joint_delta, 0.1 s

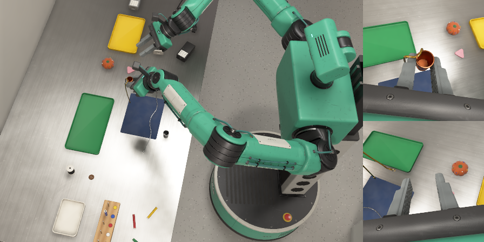R joints 99 57 -95 114 -122 51 50, 679 -221 218, 74 27 -62, 34 -94 0, 36. L joints 123 11 -125 92 -99 31 61, 711 -68 222, 60 -39 -69, -54 -84 0, 22. Torso joints 598. Camera 615 834 1686, -6 -45 -89, -100 -1 7

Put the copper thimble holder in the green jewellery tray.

R508525504519514504489507 L467499498434551485411494 T499
